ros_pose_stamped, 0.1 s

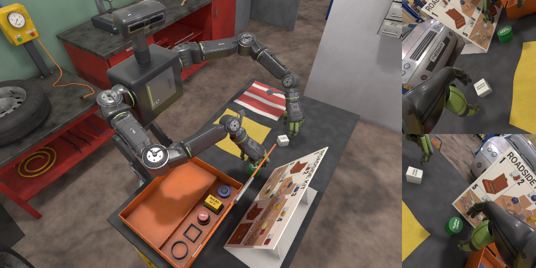R 565 19 104, -1 0 -100, 97 25 -1, 68, tips 15 5 124, 24 88 125, 6 88 125, -10 40 66, -21 39 60. L 603 300 81, 0 -1 -100, -72 69 -1, 58, tips 15 -10 124, 23 -83 125, 7 -83 126, -10 -40 66, -22 -39 60. Base. Camera 794 -573 932, -44 52 -73, 80 60 -5
right_pose: {position: {x: 0.5651, y: 0.0191, z: 0.1040}, orientation: {x: -0.614, y: -0.789, z: 0.003, w: 0.006}}
right_gripper: {position: 0.0685}
right_thumb: {thumb_x: 0.0149, thumb_y: 0.0049, thumb_z: 0.1243}
right_index: {index_x: 0.0239, index_y: 0.0883, index_z: 0.1251}
right_middle: {middle_x: 0.0065, middle_y: 0.0884, middle_z: 0.1251}
right_ring: {ring_x: -0.0098, ring_y: 0.0404, ring_z: 0.0663}
right_little: {little_x: -0.0211, little_y: 0.0388, little_z: 0.0599}
left_pose: {position: {x: 0.6034, y: 0.2996, z: 0.0806}, orientation: {x: -0.392, y: 0.920, z: -0.003, w: 0.000}}
left_gripper: {position: 0.0585}
left_thumb: {thumb_x: 0.0151, thumb_y: -0.0099, thumb_z: 0.1244}
left_index: {index_x: 0.0233, index_y: -0.0833, index_z: 0.1252}
left_middle: {middle_x: 0.0066, middle_y: -0.0834, middle_z: 0.1256}
left_ring: {ring_x: -0.0102, ring_y: -0.0399, ring_z: 0.0663}
left_little: {little_x: -0.0216, little_y: -0.0393, little_z: 0.0599}
base: {forward: 0.0000, left: 0.0000, turn_left: 0.000}

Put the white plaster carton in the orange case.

right_pose: {position: {x: 0.5650, y: 0.0188, z: 0.1040}, orientation: {x: -0.614, y: -0.789, z: 0.003, w: 0.006}}
right_gripper: {position: 0.0687}
right_index: {index_x: 0.0238, index_y: 0.0885, index_z: 0.1251}
right_middle: {middle_x: 0.0064, middle_y: 0.0888, middle_z: 0.1251}
right_ring: {ring_x: -0.0099, ring_y: 0.0404, ring_z: 0.0655}
right_little: {little_x: -0.0208, little_y: 0.0387, little_z: 0.0598}
left_pose: {position: {x: 0.6037, y: 0.2876, z: 0.0710}, orientation: {x: -0.396, y: 0.918, z: -0.003, w: 0.000}}
left_thumb: {thumb_x: 0.0152, thumb_y: -0.0097, thumb_z: 0.1243}
left_index: {index_x: 0.0232, index_y: -0.0834, index_z: 0.1252}
left_middle: {middle_x: 0.0066, middle_y: -0.0836, middle_z: 0.1256}
left_little: {little_x: -0.0214, little_y: -0.0395, little_z: 0.0599}
